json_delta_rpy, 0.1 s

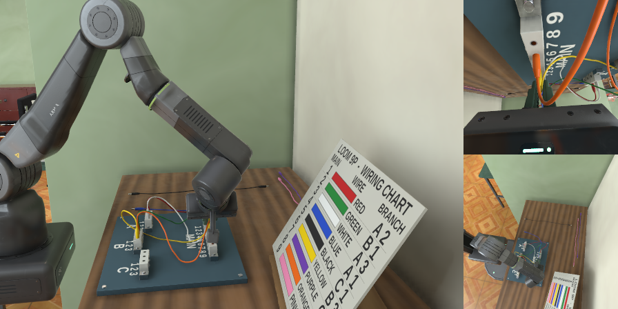R 522 -42 63, 1 74 -67, -100 1 0, 7. Base. Camera 428 -1018 479, 15 96 -25, 99 -16 -1

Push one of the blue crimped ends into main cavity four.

{"arm": {"grip": 0.17}}
